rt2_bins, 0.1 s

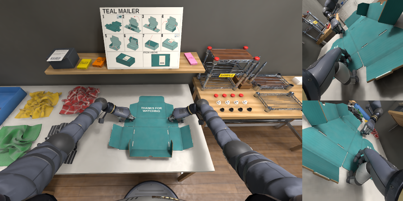R 540 -163 1, 1 15 -99, 1 99 15, 20, tips 17 22 108, 17 70 108, 6 44 74, -10 40 66, -22 39 59. L 545 162 1, 0 -15 -99, 1 99 -15, 19, tips 17 -22 107, 17 -69 108, 6 -43 74, -10 -40 66, -21 -39 59. Base. Head 0 50. Camera 126 0 735, 64 0 -77, 0 -100 0

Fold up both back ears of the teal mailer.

0 128 130 134 128 128 128 209 128 128 128 128 128 128 128 128 128 128 128 128 128 128 128 128 127 135 128 128 128 210 128 128 128 128 128 128 128 128 128 128 128 128 128 128 128 128 128 128 128 128
